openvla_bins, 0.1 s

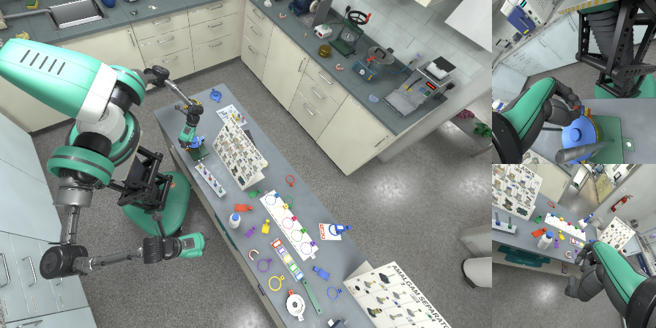R -187 295 836, -10 45 89, 95 -22 22, 15, tips 17 26 106, 17 68 108, 6 44 74, -10 40 66, -22 39 60. L -346 -117 1285, -15 45 88, 43 -77 47, 3, tips 15 -36 124, 23 -53 125, 6 -56 125, -10 -42 56, -22 -42 51. Base. Camera 1214, 10 -45 -88

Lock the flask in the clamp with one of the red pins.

128 128 128 128 128 128 42 128 128 128 128 128 128 128 128 128 128 128 128 128 128 128 128 129 130 128 128 128 0 128 128 128 128 128 128 128 128 128 128 128 128 128 128 128 128 128 128
